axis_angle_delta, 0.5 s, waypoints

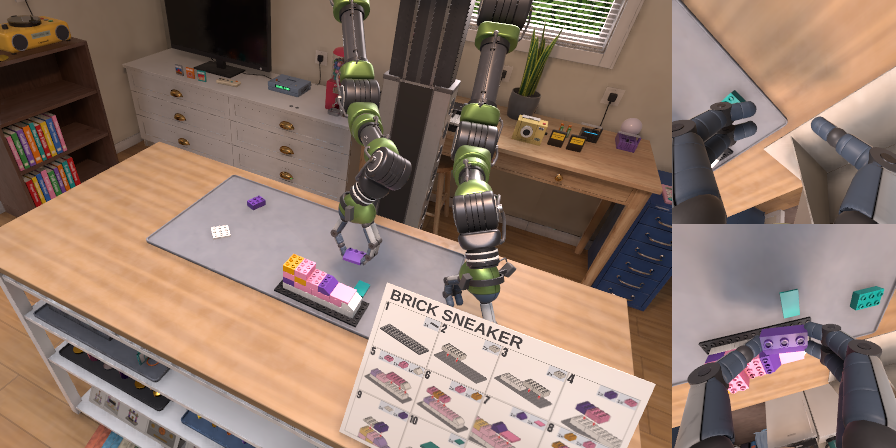R 628 102 971, 20 16 -97, 7 98 17, 41, tips 0 -29 145, 12 29 147, -12 29 146. L 699 383 978, -1 -2 -100, 69 73 -2, 56, tips 0 37 135, 12 -36 136, -12 -36 135. Base. Camera 1368 353 1662, -73 -30 -61, -44 90 8

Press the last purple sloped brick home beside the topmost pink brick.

right position: 4.8 -4.0 1.8; rotation: -0.21 0.07 0.98 61.4; gripper: 2.6; thumb: 0.0 2.5 -0.9; index: 0.0 -2.2 -0.6; middle: 0.0 -2.1 -0.6
left position: 0.0 0.0 0.0; rotation: -0.35 0.59 -0.73 0.5; gripper: 5.5; thumb: 0.0 0.0 0.0; index: 0.0 0.1 -0.1; middle: 0.0 0.0 0.0
base: 0.0 0.0 0.0
